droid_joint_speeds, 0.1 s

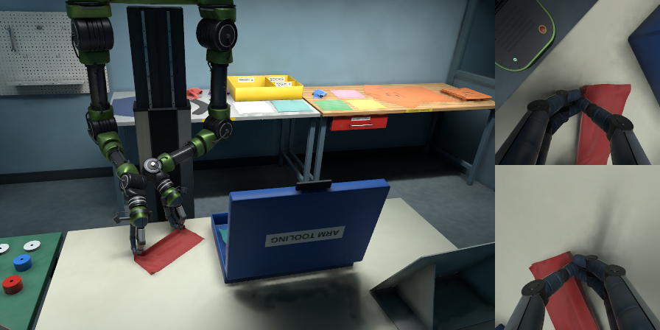R joints -22 -15 93 -29 -22 -160, 476 -114 24, 37 -8 -93, -89 -33 -32, 0, tips 0 -6 145, 12 2 146, -12 2 146. L joints -58 -7 88 -56 -92 -77, 352 31 22, 22 19 -96, 73 62 29, 0, tips 0 6 144, 12 -4 146, -12 -1 146. Torso joints 743. Base. Camera 1541 4 864, -87 21 -44, 22 98 3

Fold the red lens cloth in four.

[0.00, 0.00, 0.00, 0.00, 0.00, 0.00, 0.99, 0.000, -0.150, 0.054, 0.000, 0.141, 0.035, 0.000, 0.132, 0.034, 0.00, 0.00, 0.00, 0.00, 0.00, 0.00, 0.99, 0.000, 0.145, 0.054, 0.000, -0.127, 0.034, 0.000, -0.142, 0.034, 0.000, 0.000, 0.000, 0.00]
